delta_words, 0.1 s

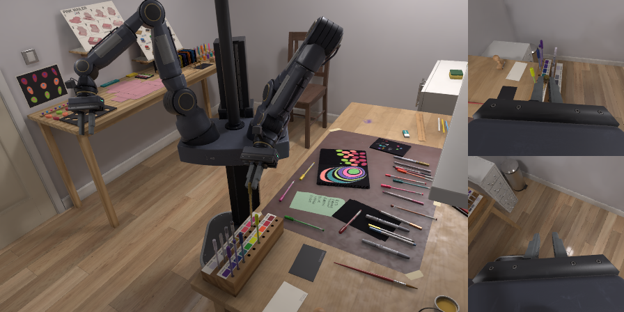R -566 473 1042, -3 80 -60, -100 0 5, 24. L -5 600 825, -35 50 -79, -89 10 45, 10. Base. Camera 820, -5 51 86, 100 10 0

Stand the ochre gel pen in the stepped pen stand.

R right 0 L left 20 down 23 near 6 tipnear 1 ccw 2 tipleft 6 close 10 B500500500
